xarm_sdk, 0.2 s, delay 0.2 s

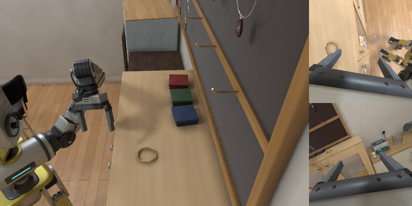R 383 -299 49, 77 63 -12, 61 -78 -17, 110. L 328 245 93, 39 -18 -90, -87 -38 -30, 110. Camera 940 -104 724, -55 57 -61, 73 69 -1
right.set_servo_cartesian([382.5, -298.7, 48.9, -125.1, -78.2, -16.3])
right.set_gripper_position(850)
left.set_servo_cartesian([327.5, 244.6, 93.1, -161.3, -18.1, -72.4])
left.set_gripper_position(850)

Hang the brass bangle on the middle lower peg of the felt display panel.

right.set_servo_cartesian([382.6, -298.7, 48.9, -125.1, -78.2, -16.3])
left.set_servo_cartesian([365.5, 269.2, 93.2, -163.9, -20.4, -60.8])
